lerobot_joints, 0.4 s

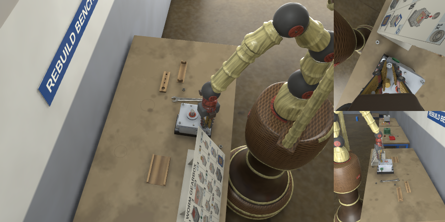R joints -39 -1 41 112 0 28 -105, 344 259 152, 0 0 -100, 58 82 0, 16. Torso joints 326. Base. Camera 61 962 1465, 32 -43 -85, -84 -54 -4
{"j1.pos": -39.5, "j2.pos": -1.1, "j3.pos": 40.6, "j4.pos": 112.5, "j5.pos": 0.1, "j6.pos": 27.6, "j7.pos": -105.2, "grip.pos": 12, "t1.pos": 325.5, "forward.pos": 0.0, "left.pos": 0.0, "turn_left.pos": 0.0}

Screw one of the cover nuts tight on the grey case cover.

{"j1.pos": -39.7, "j2.pos": -1.4, "j3.pos": 40.6, "j4.pos": 112.9, "j5.pos": -0.4, "j6.pos": 27.6, "j7.pos": -52.9, "grip.pos": 0, "t1.pos": 325.5, "forward.pos": 0.0, "left.pos": 0.1, "turn_left.pos": 0.0}
